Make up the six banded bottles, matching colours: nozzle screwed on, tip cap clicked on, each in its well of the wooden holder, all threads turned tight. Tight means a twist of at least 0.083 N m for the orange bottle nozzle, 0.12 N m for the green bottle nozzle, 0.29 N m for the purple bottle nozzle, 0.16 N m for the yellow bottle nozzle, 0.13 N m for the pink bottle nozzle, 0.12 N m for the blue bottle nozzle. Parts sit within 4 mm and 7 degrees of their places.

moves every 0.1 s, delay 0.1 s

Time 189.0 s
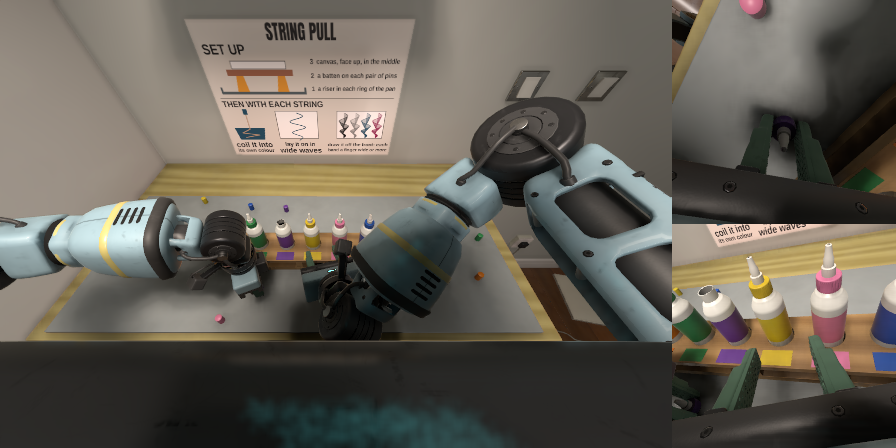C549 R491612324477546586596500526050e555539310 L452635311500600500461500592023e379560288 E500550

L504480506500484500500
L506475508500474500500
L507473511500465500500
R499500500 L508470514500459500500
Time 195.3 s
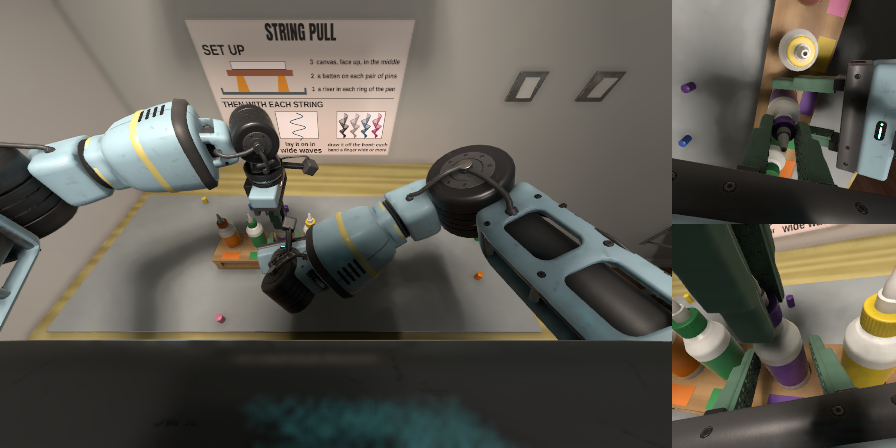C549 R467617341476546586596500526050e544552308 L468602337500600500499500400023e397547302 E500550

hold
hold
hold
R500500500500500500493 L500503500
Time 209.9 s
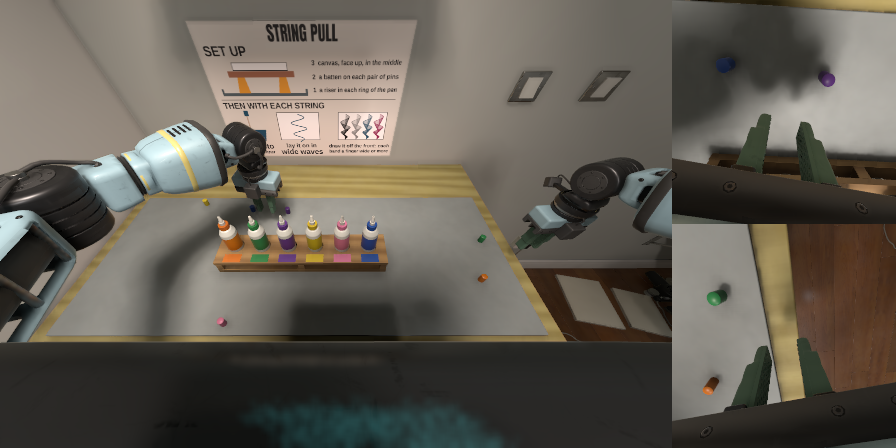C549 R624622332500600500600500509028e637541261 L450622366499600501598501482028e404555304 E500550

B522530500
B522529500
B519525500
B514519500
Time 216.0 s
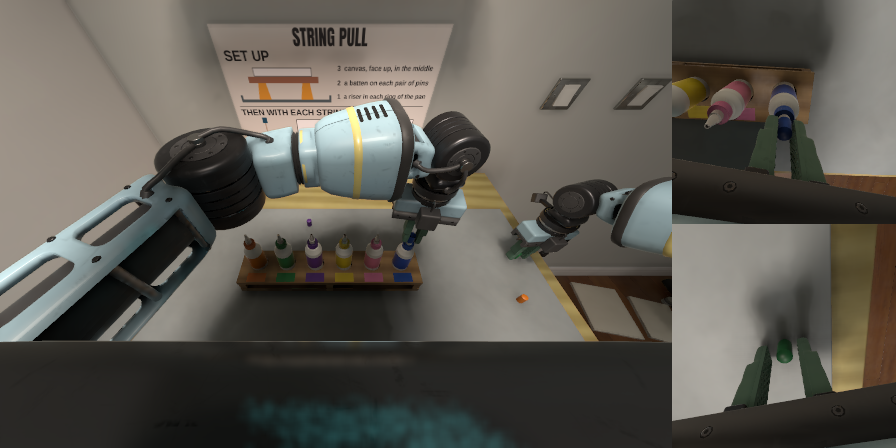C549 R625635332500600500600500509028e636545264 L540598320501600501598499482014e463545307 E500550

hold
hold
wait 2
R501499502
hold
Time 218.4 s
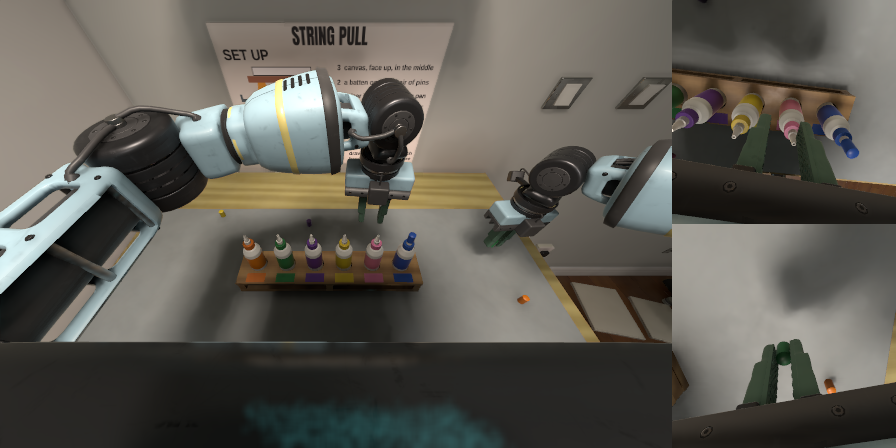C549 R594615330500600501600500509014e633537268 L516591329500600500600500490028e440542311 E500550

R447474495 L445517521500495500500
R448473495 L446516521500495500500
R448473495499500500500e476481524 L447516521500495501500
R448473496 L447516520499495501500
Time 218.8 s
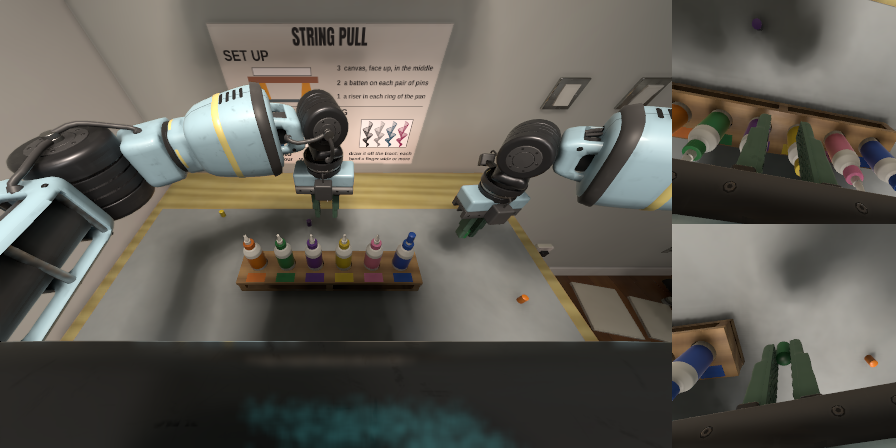C549 R571603329500600500600500508014e626531277 L493598339501600501600499498028e420546310 E500550

R448473496 L446516521500495500500
R447475496 L446516522500494500500
R444483496e462484525 L446516521500494500500
R443492496e458487525 L447516521500495500500
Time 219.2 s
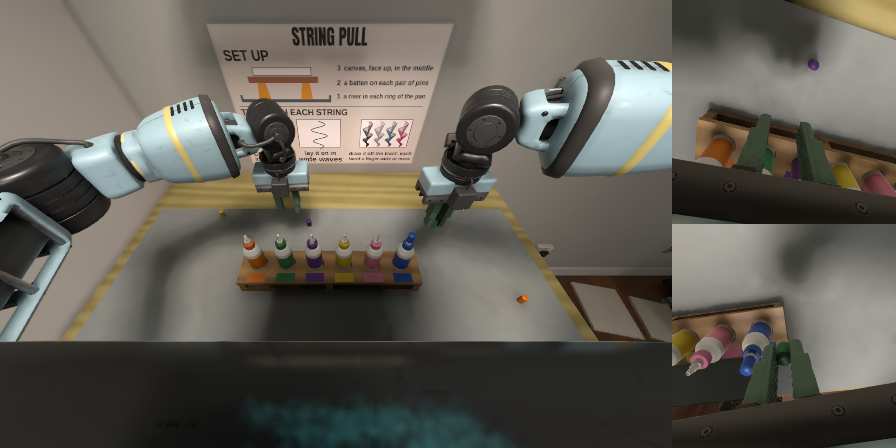C549 R548591328500600500600500508014e613523288 L470605349500600500600500506028e404549305 E500550

R442498496e454493525 L446516521500495500500
R441500496e452496523 L446515521500495500500
R441502496e450498520 L447516521500495501500
R440502495e447499517 L447515522501495501500
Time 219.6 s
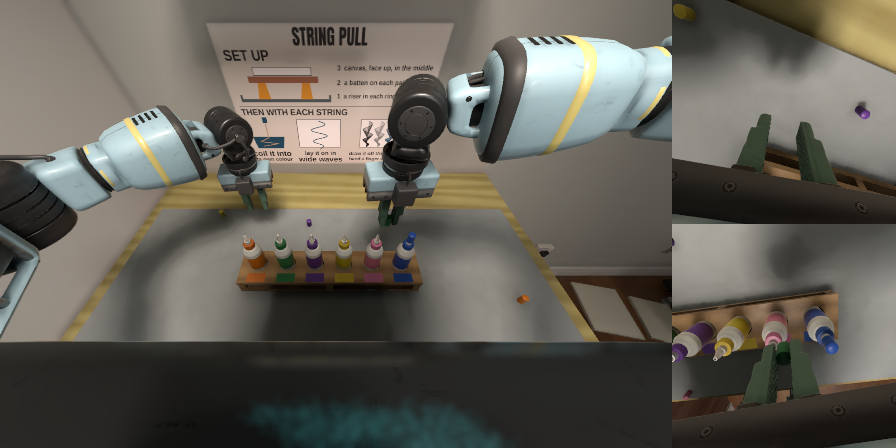C549 R523589326500600500600500508014e593518299 L446612358501600499599500513028e394552300 E500550

R440500496e446500513 L447514522501495500500
R442501496e446503510 L448516520500495500500
R442501496e446504506 L454513518500495500500
R443501496499499501500e446506503 L462511515501496501500
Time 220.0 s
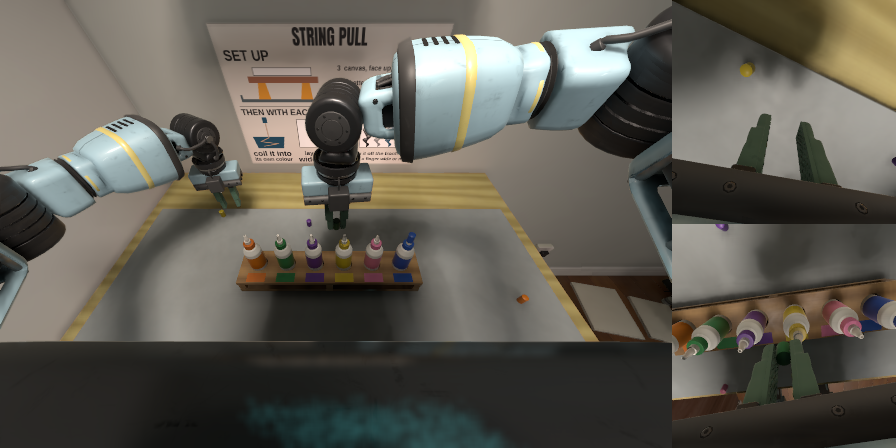C549 R497589325500600500600500508014e570518305 L423619368500600500598500521028e391554297 E500550

R449501496 L474507511501498501500
R458501496500500500500 L484505507500499500500
R471500498 L493501504
R482500499
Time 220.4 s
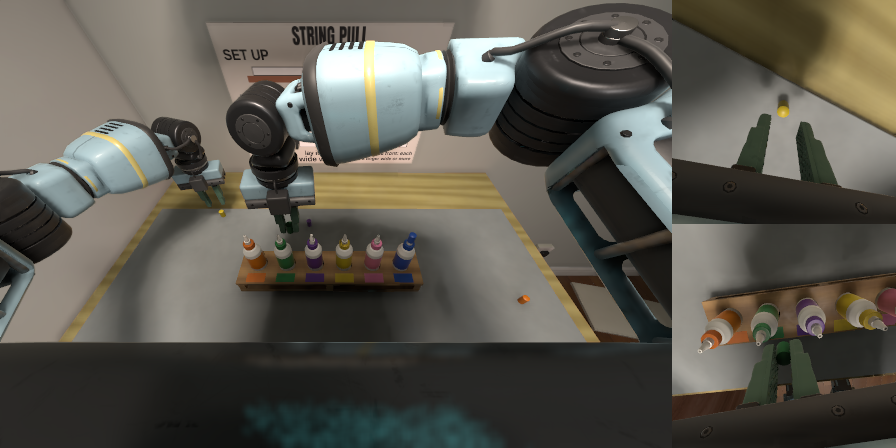C549 R475589323500600499600500509014e549521305 L411622373500600500597500525028e392556298 E500550

R492500500
R498500500
hold
hold
hold
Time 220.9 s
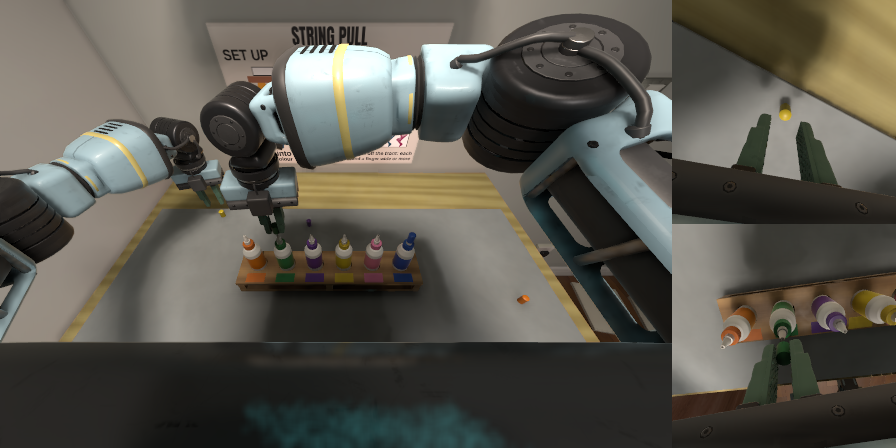C549 R470589323500600500600500509014e543522305 L410622373500600500597500525028e392556298 E500550

hold
R500500499
hold
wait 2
R499506502 L501506499
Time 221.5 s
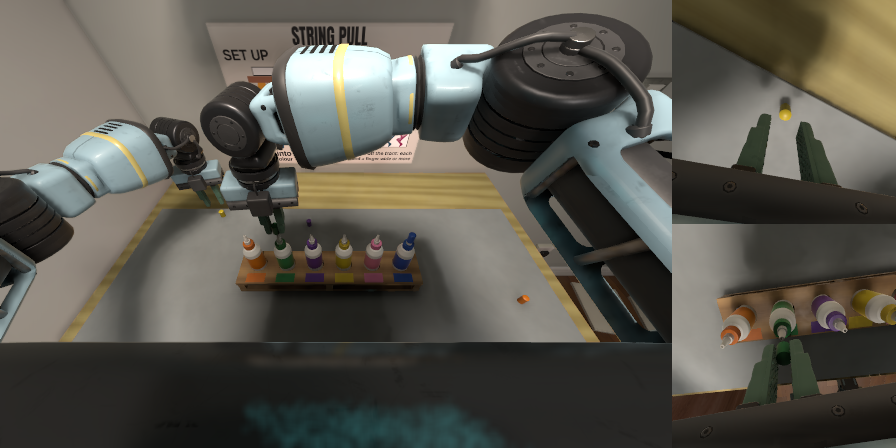C549 R470589323500600500600500509014e544522305 L410622373500600500597500525028e392556298 E500550

R498512503 L502512498
R498515502 L502519499
R499514501 L501522500
R500513500 L500521499500500501500
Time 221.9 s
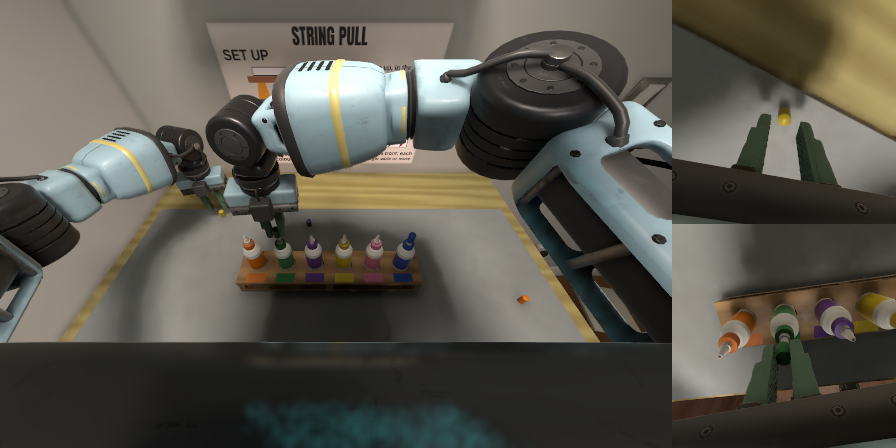C549 R469594324500600500600500509014e543525305 L411628372500600500597500525028e392558298 E500550

R500511499e499503500 L500514500
R500511499e499502500 L500509500
R500510500 L500504500
R500513500
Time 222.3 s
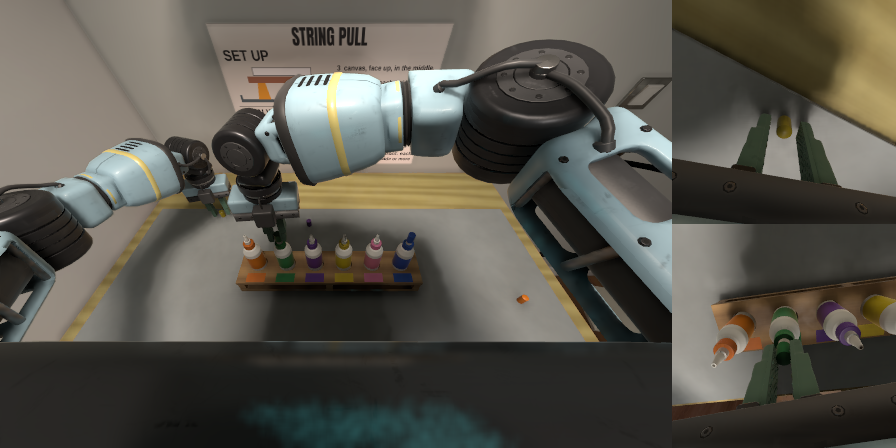C549 R469598324500600501600500509014e542526306 L411634373500600500597500525028e394561299 E500550

R500516499
L499501502
hold
hold
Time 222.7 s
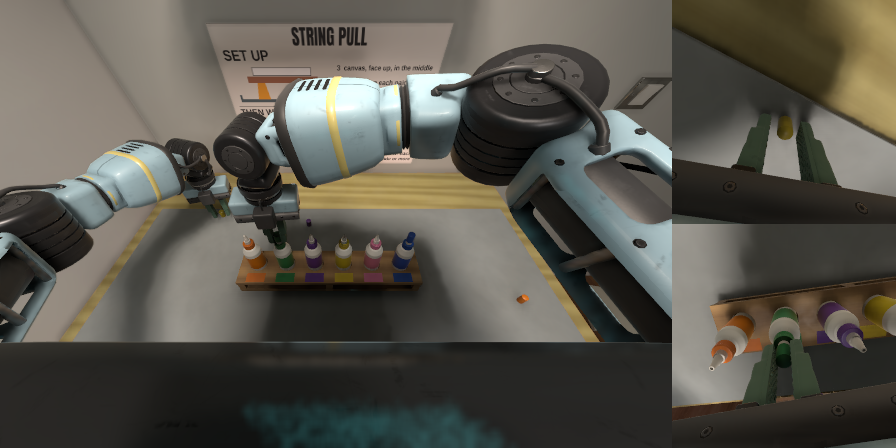C549 R469599324500600500600500509014e542527306 L411634372499600500597501525028e394562299 E500550

hold
L500499501
hold
R500506500
R500501500499500500514 L499500501500500500472
R500500500
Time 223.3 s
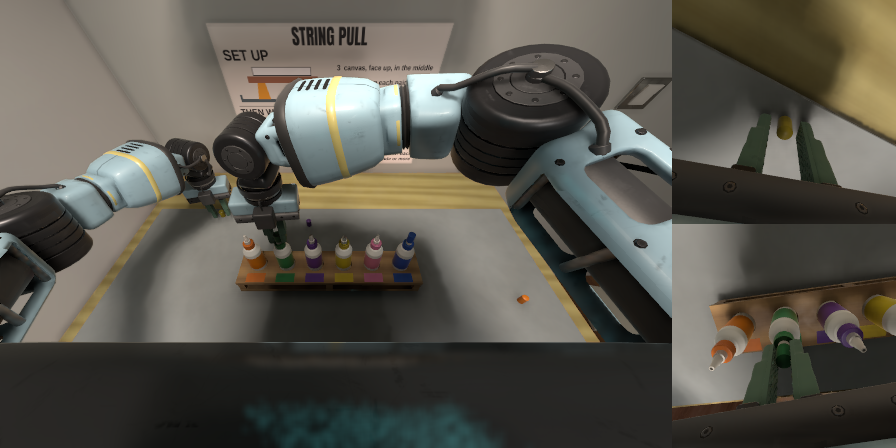C549 R469599324500600500600500509014e542527306 L411634372500600500597500525028e394561298 E500550

hold
L501499500
R500498499 L501499500
R500492500 L504494498
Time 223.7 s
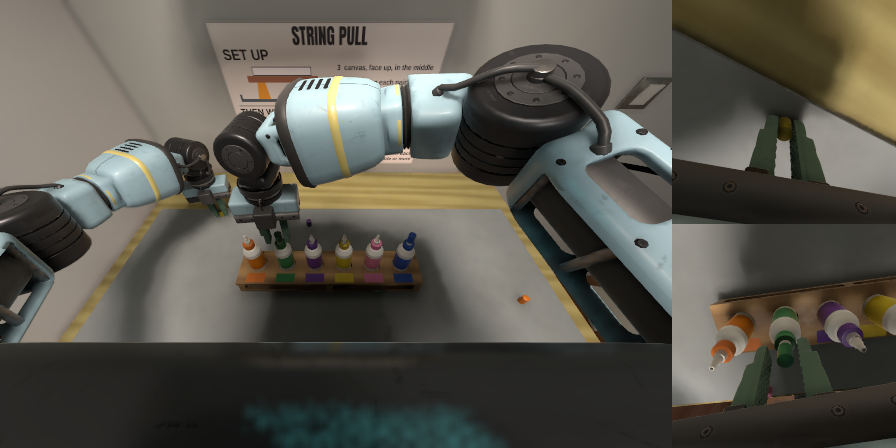C549 R469599324500600500600500509028e542527306 L411634372500600500597500525014e394561298 E500550

R502484502 L509488495
R509477506 L519483489
R519475512 L531482483
R532484521e527489501 L541480478
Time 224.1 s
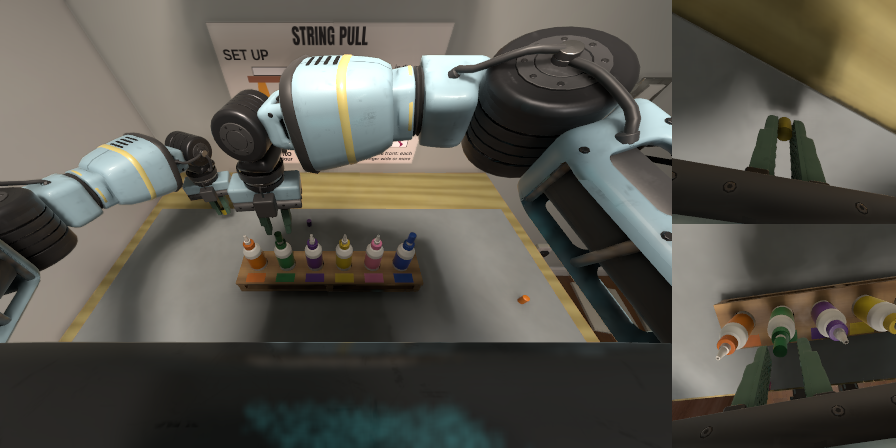C549 R472591326500600500600500509028e544524305 L417628369499600500597501525014e392559297 E500550

R542495529500500500500 L547478475
R549500534 L549477474499500499500
R551502534 L549479474
R552501535e537503501 L550477474e507489507
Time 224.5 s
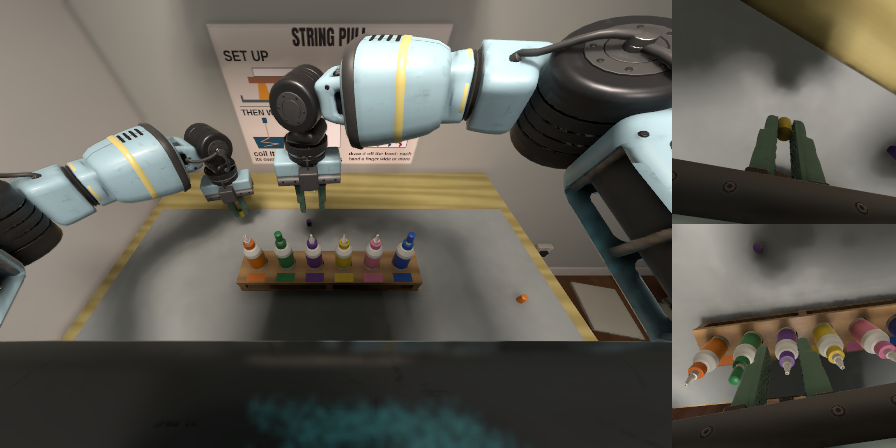C549 R491589338500600500600500509028e558523307 L437619358500600500597500525014e389555296 E500550

R553500535e534502499 L550477473
R552501535e530504498 L549477474
R550501535e526506497 L549476474
R545501531e519506498 L549477474
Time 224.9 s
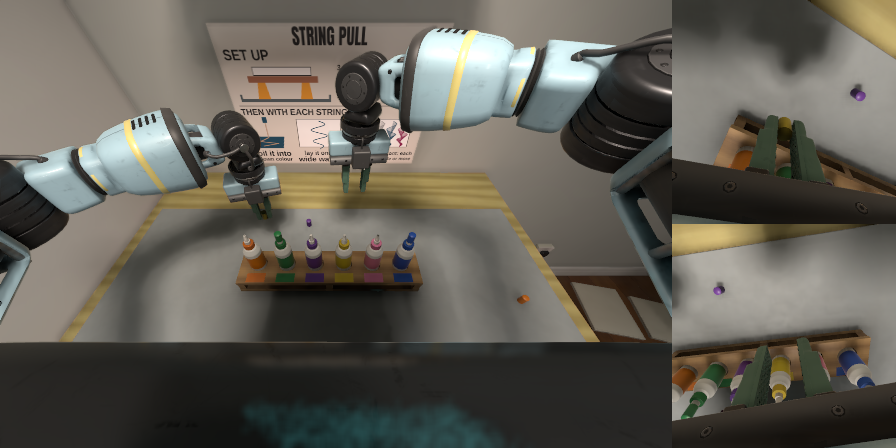C549 R514588353500600500600500509028e573524306 L458607346500600500597500525014e394550300 E500550

R538501525 L548477475
R527501519501500500500 L549477474
R516501512 L549477474
R508500505 L549479474
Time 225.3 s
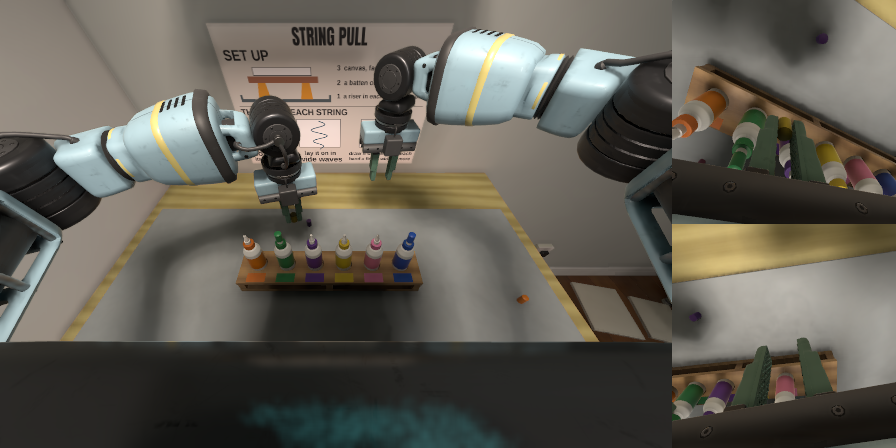C549 R529589362500600500600500509028e580527306 L479597335500600500597500525014e405546305 E500550

L549482474
L543487477
R499500500 L537491481
L527495486
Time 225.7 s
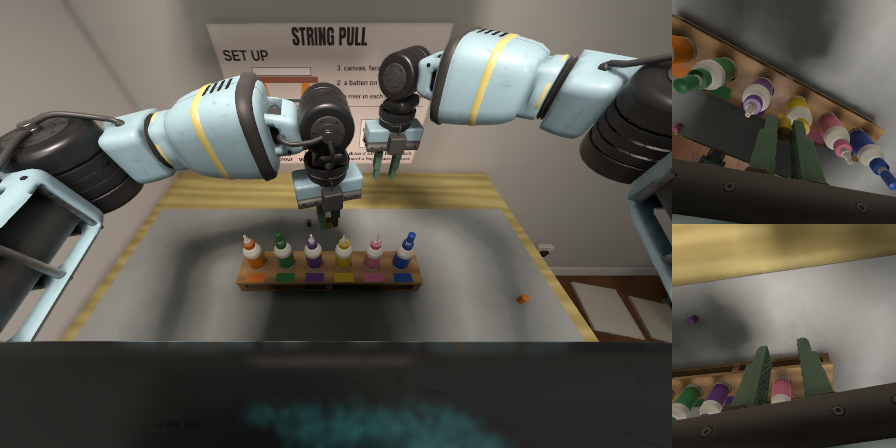C549 R530589363500600500600500509028e581527306 L499590324500600500597500525014e420542310 E500550

L516497492
L507499496
hold
hold
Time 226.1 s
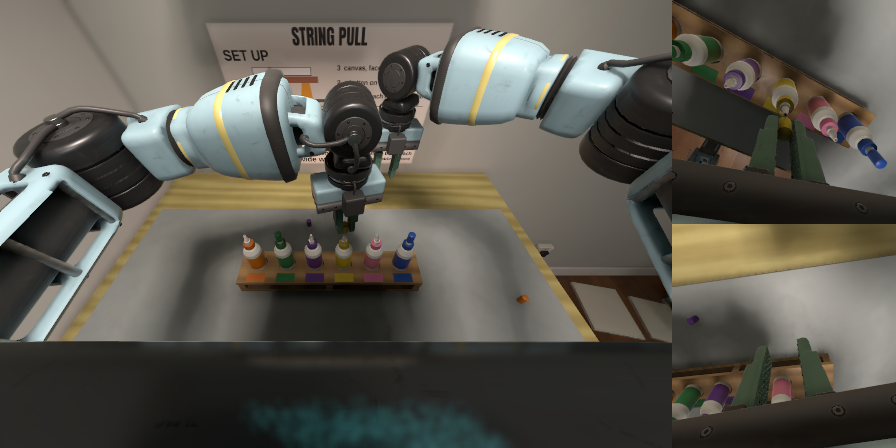C549 R530589363500600500600500509028e581527306 L505589320500600500597500525014e428541311 E500550

hold
L500506501
L500511502
L500513502
L500513501
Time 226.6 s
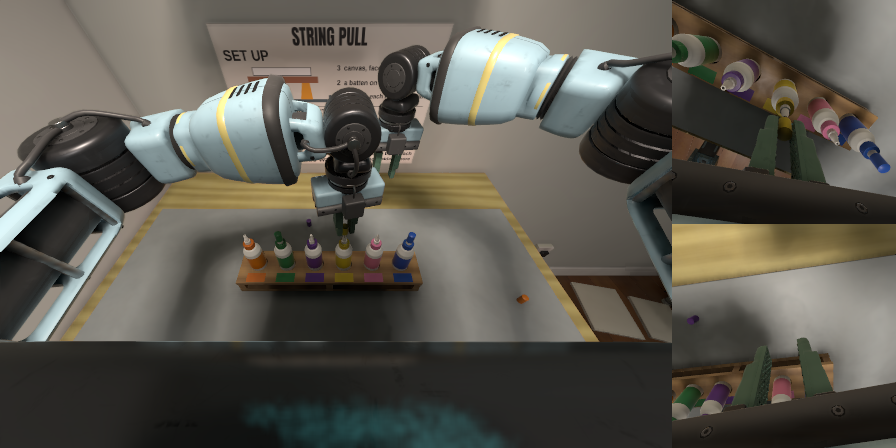C549 R530589363500600500600500509028e581527306 L505592321500600500597500525014e428543311 E500550

L500513500
L500512499
L500511500
L500510500
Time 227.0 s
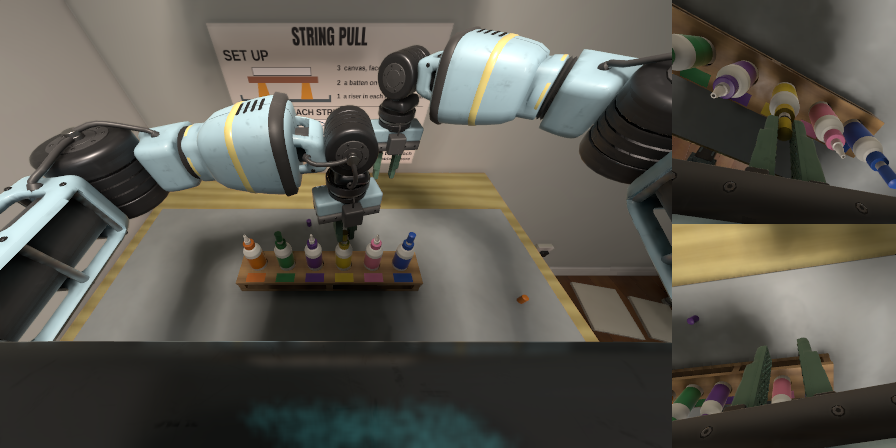C549 R530589363500600500600500509028e581527306 L505597321500600500597500525014e427545311 E500550

L499511500
L499513500
L499513500
hold
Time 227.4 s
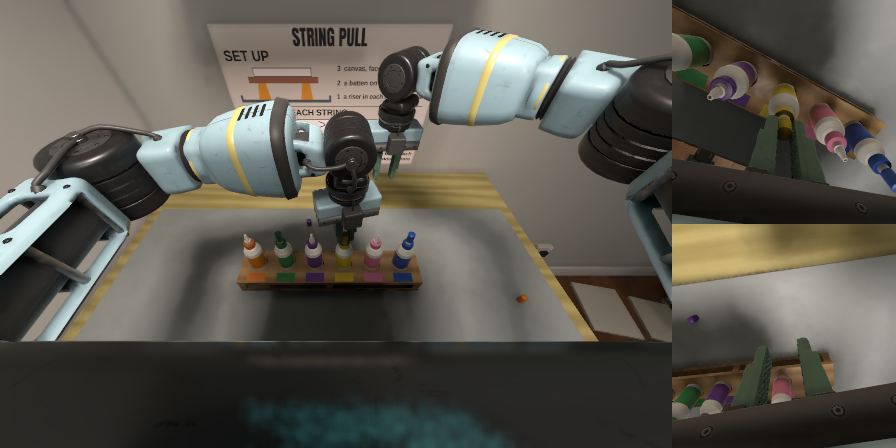C549 R530589363500600500600500509028e581527306 L505598321500600501597499525014e427546311 E500550

hold
hold
L499506500
L499501500500500500514
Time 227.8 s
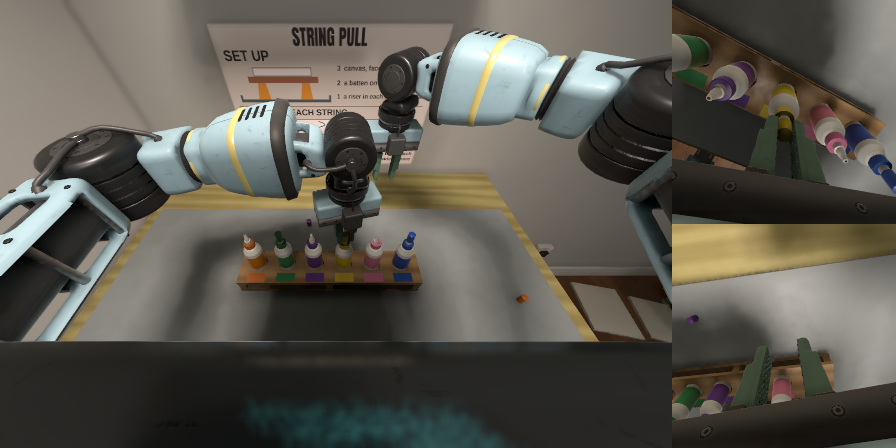C549 R530589363500600500600500509028e581527306 L505598321500600501597499525014e427546311 E500550

L500500500
hold
hold
R501501499 L500498500
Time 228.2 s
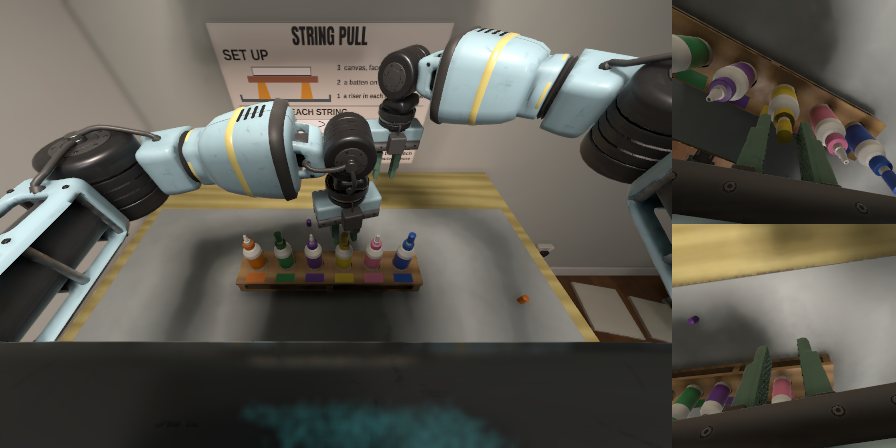C549 R530588363500600500600500509028e581527305 L505598321500600501597499525028e427546310 E500550

R507503497 L500492501
R515506494 L499484503
R526509488 L494482509
R535512483e536499487 L489487518
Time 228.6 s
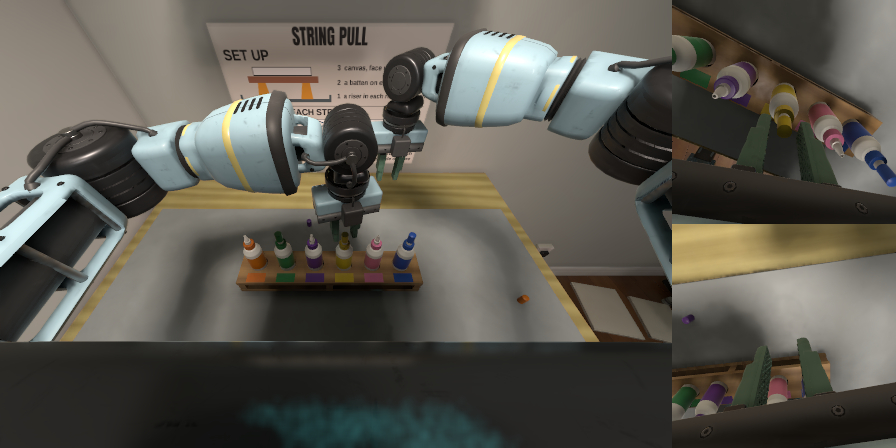C549 R533590362500600500600500509028e584527305 L505594321501600501597499525028e427544311 E500550

R544514480e543500482 L483504527
R549516477e547503478 L478522536
R551519476e546506475 L476535540
R552517476 L474538542
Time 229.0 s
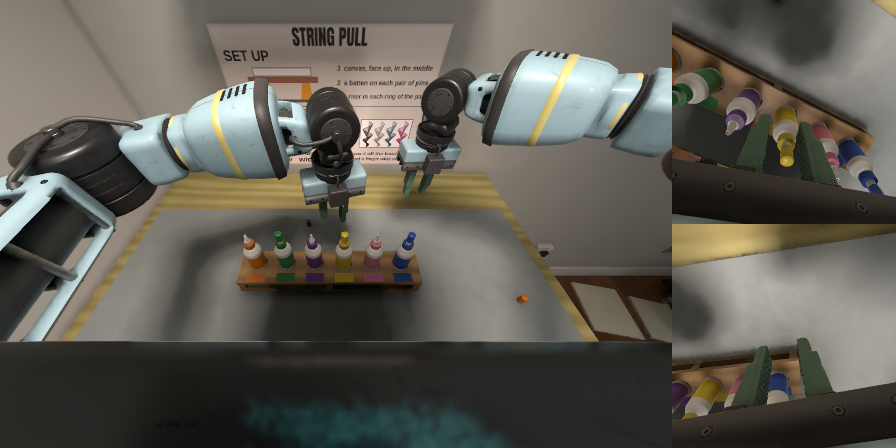C549 R551596353500600500600500509028e602528297 L498596333501600500597499525028e423545310 E500550

R553516476 L474538542
R552519475 L474539541
R552518475 L477535538
R552517476500500499500e532509464 L481530532
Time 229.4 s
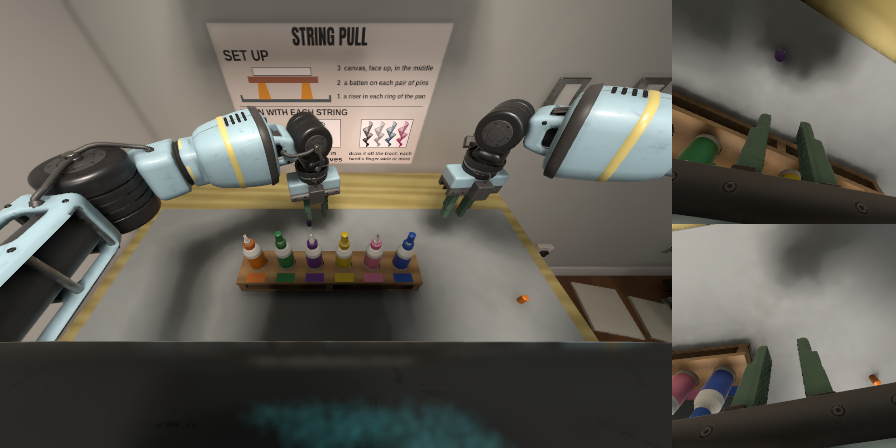C549 R573603342499600500600501509028e621532283 L487612351500600500597500525028e421553309 E500550

R552517475e529508462 L486521522
R551517476e527511460 L492513514
R552517476e524512459 L497505507
R552519475e520513460 L499503501
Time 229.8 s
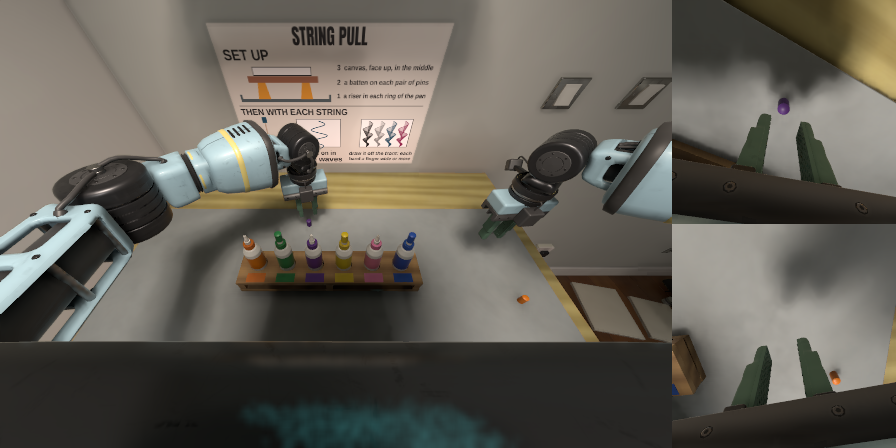C549 R596611331500600500600500509028e634536266 L481622361501600500597499525028e423557309 E500550

R551517476e517512460 L500500500
R551517476e514511462
R545516479500500500500
R537512483
